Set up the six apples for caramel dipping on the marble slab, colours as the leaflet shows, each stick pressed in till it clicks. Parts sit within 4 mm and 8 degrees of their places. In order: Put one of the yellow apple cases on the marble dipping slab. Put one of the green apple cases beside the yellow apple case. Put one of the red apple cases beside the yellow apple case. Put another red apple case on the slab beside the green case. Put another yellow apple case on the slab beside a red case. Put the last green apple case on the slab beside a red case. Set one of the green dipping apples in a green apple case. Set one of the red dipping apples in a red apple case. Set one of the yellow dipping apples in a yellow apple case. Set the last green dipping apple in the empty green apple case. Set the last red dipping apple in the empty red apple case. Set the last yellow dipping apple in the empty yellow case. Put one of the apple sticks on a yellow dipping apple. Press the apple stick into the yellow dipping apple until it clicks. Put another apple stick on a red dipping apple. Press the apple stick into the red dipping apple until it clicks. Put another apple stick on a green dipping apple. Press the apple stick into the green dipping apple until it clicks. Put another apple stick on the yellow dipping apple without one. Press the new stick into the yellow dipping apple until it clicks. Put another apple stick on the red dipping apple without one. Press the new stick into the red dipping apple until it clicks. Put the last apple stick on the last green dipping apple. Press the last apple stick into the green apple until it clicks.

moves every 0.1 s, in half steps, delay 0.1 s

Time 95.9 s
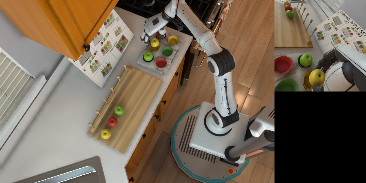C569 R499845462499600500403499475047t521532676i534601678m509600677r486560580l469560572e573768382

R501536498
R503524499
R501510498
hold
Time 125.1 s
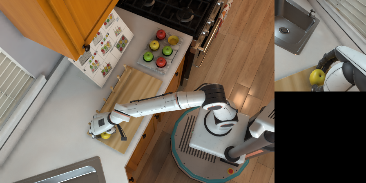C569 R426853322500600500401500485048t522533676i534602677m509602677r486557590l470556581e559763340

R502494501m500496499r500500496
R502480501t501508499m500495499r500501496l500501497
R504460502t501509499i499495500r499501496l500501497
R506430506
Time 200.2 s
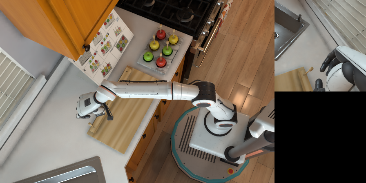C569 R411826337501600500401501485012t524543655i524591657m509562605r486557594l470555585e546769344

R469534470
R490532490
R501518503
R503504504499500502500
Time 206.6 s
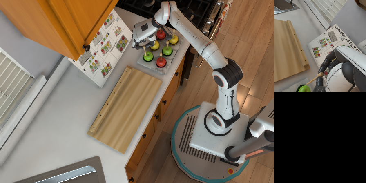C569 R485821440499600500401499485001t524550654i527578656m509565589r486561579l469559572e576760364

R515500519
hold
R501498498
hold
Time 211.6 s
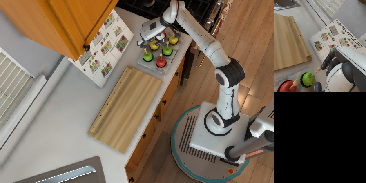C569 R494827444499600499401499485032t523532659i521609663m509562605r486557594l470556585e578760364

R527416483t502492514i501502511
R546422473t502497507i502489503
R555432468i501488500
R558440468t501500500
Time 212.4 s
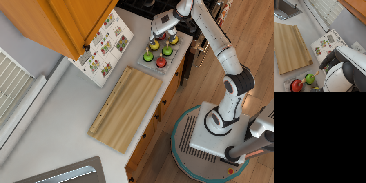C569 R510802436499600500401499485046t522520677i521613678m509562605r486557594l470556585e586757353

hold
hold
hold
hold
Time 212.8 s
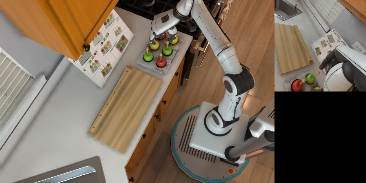C569 R510803436500600500401500485046t521520676i521613678m509562605r486557594l470556585e586757354

hold
hold
hold
hold
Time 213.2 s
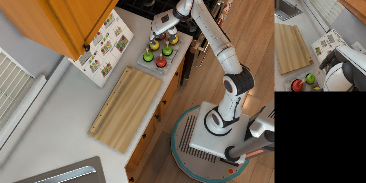C569 R510803436500600500401500485046t521520676i521613678m509562605r486557594l470556585e586757354

hold
hold
hold
hold
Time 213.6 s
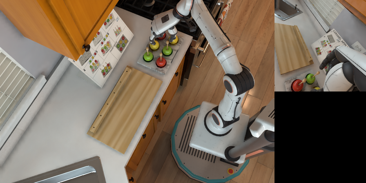C569 R510803436500600500401500485046t521520676i521613678m509562605r486557594l470556585e586757354

done
